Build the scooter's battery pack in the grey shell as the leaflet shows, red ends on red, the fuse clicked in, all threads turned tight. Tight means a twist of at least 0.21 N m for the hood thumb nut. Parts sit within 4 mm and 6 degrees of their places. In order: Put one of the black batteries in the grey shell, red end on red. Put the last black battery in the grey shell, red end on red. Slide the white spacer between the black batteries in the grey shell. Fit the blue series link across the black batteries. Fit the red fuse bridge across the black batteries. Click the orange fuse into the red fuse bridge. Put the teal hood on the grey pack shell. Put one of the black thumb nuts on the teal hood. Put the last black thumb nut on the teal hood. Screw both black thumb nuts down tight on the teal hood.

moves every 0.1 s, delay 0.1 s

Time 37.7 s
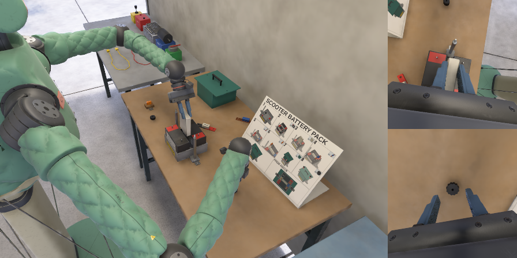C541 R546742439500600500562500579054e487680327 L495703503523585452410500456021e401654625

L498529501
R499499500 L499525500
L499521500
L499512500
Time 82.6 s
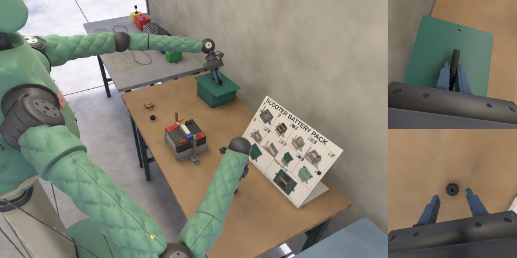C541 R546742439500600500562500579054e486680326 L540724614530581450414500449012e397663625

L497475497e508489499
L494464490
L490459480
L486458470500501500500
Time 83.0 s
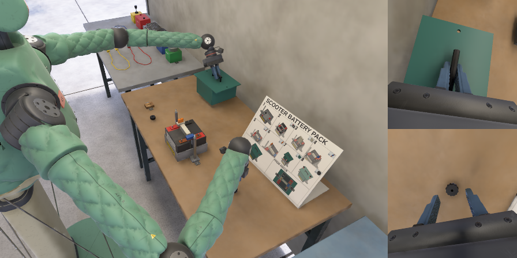C541 R546742439500600500562500579054e486680326 L538714611530581450414500449012e395658627

L484461463500502500500
L482466458
L481469455
L481473455500501500500
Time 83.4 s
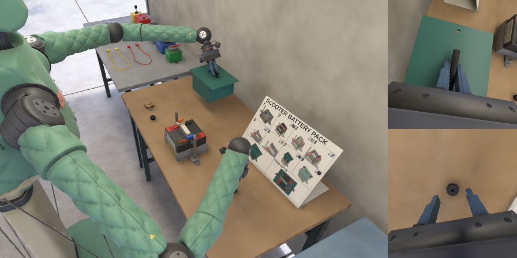C541 R546742439500600500562500579054e486680326 L532700595529582450414500450012e389653632

L480473453500502500500
L480475453499502500500
L480476453e503494500
L480478453500501500500e503493500
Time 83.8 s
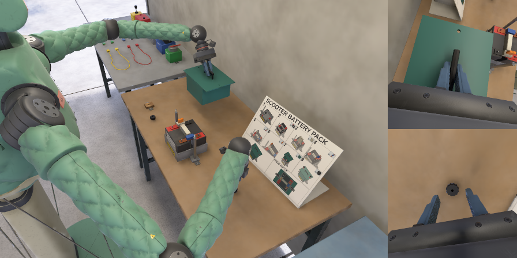C541 R546742439500600500562500579054e486680326 L524691578529582450413500451012e384649634

L479478452500502500500e505494499
L479479450e507496498
L479480450e509497497
L479481451500502500500e512495496
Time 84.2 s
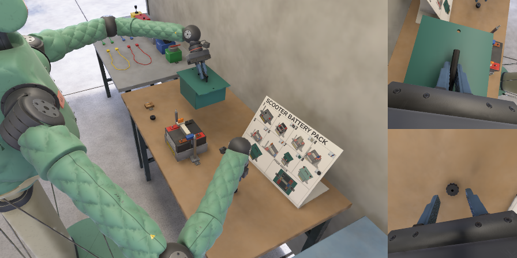C541 R546742439500600500562500579054e486680327 L515682555528582449412500452012e384645635

L479481451
L479483452
L478485451499501500500
L478487450
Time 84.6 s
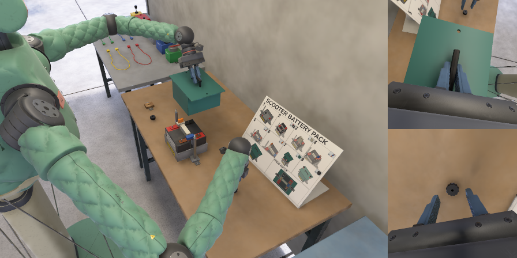C541 R546742439500600500562500579054e486680327 L507676535527582449411500454012e387643634

L478490450500502500500
L478496451e522498490
L480504454
L484516465
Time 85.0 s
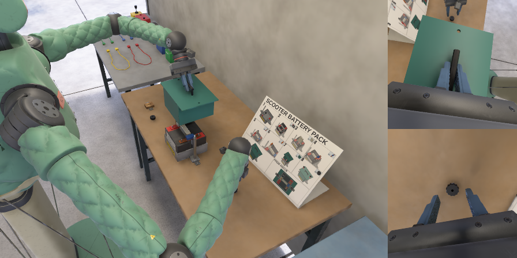C541 R546742439500600500562500579054e487680327 L498674513526582449411500455012e394641631

L489526478
L494530492
L496529499
L497529502
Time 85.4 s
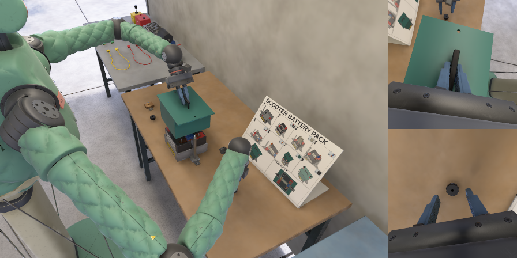C541 R546742439500600500562500579054e487680327 L494685505526581448411500455012e397646629

L498528501e500515497
L499528500e501515496
L499528500e501516496
L498525500e500515497
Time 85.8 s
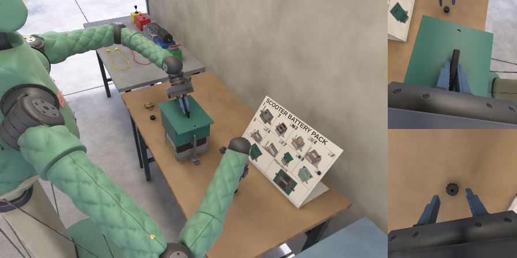C541 R546742439500600500562500579054e487680327 L494698505526581448411500455012e396653628

L498520501e500513497
L498510501e501507498
L497502501
hold
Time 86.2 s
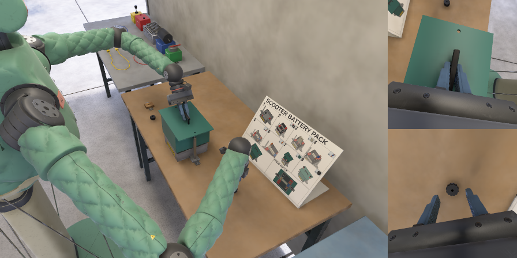C541 R546742439500600500562500579054e487680327 L494706505526581448411500455012e395657627

hold
hold
L499500501
L499502501500500499500
L498504501
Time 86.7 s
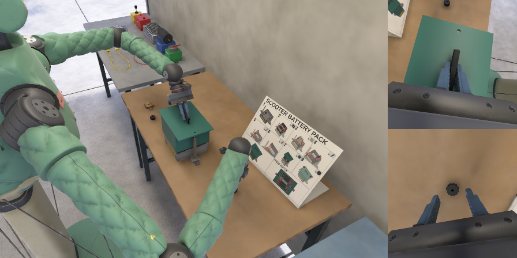C541 R546742439500600500562500579054e487680327 L494706505526582448411500455012e395657628

L498503501
L498503501
L498503501
L498503501
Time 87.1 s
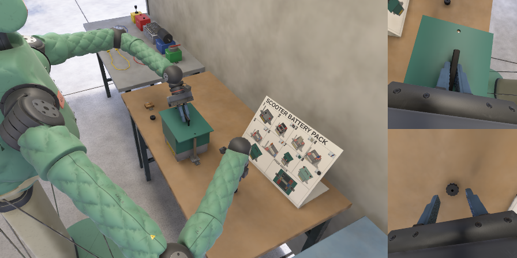C541 R546742439500600500562500579054e487680327 L494709505527581448411501455012e395659627

L498503501
L498503500
L498504500
L499504501
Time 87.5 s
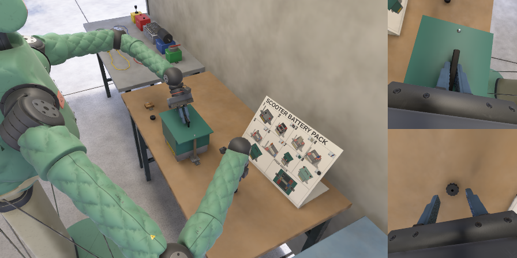C541 R546742439500600500562500579054e487680327 L494711505526581448411501455012e395660627

L499503501
L498503501
L498506500
L499498501
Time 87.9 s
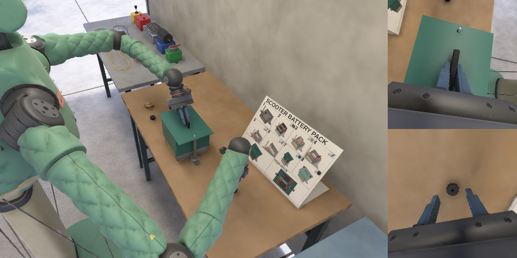C541 R546742439500600500562500579054e487680327 L494713505526581448411501455012e394661627

hold
L499498500
hold
hold
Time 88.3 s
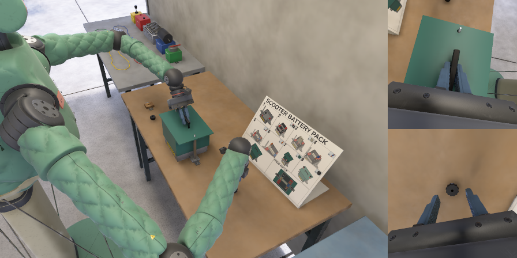C541 R546742439500600500562500579054e487680327 L494713506526581448410500455012e394661627

hold
R498505500 L498498500
R499513500
R499517500
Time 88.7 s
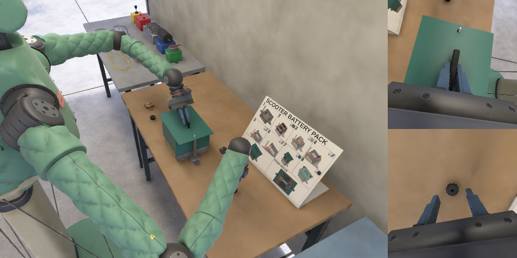C541 R546743439500600500562500579054e486680327 L494713505527581448411501455012e394661627

R499517500
R498515500
R498511500
hold
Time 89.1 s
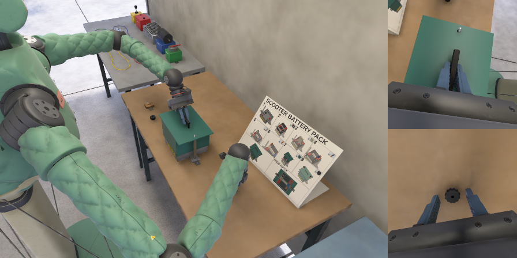C541 R546750439500600500562500578054e486683328 L494713505526581448411501455012e394661627

R499500501
hold
R499499501500500500460 L498499500500500500522
R498498500500500500460
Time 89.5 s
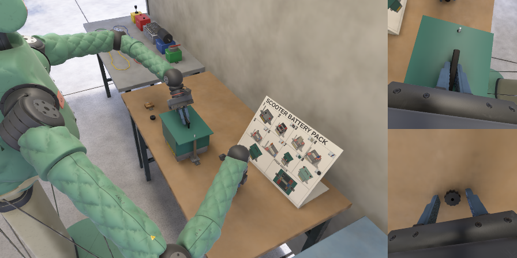C541 R546752439500600500562500579054e486683328 L494713505527581448411501455012e394661627

R498498500500500500460
R499498500500500499469
hold
hold
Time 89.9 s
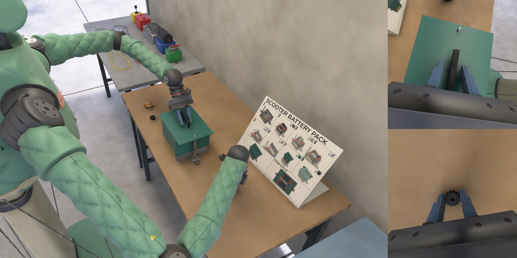C541 R546752439500600500562500579031e485683328 L494713505526581448411501455034e394661627

hold
hold
hold
L498499501
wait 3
R497487502 L499488500
R495476504 L499478500
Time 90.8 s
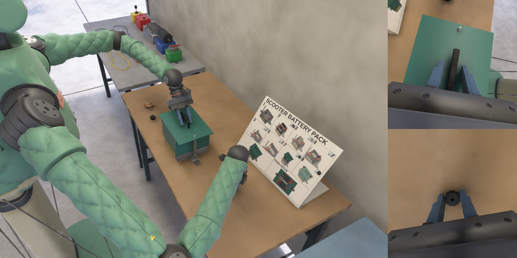C541 R546752439500600500562499579031e485683328 L494713505526581448411501455034e394661627

R490465510 L498470501
R483462517 L496470502500500501520
R477460524 L491470509501497503500
R473460529 L483473518503493507500e494478508
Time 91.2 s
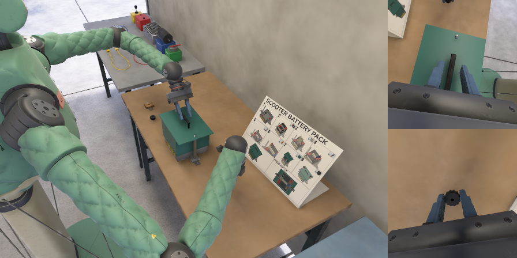C541 R543743442501600501562499579031e487681328 L494704506526581448411501455034e395656628

R470462532 L474485529505489510500e484479512
R469462533 L467497536505487511500e475483514
R468465533 L464509539506487511500
R467465534 L464515539506487511500
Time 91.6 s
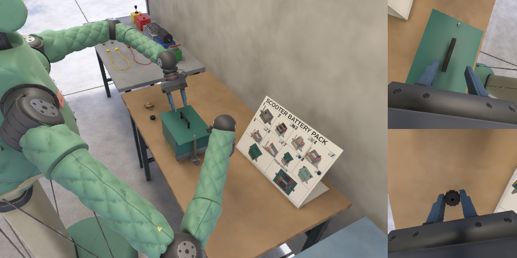C541 R531725456501600500562499579031e492681335 L485696516523587457418493443054e387648634

R467467535 L466519538507486511500
R469469534e522489535 L467521537507486510500
R467470535e527474534 L467523537507486510500
R467473535500500501500e527471535 L468524536507486509500
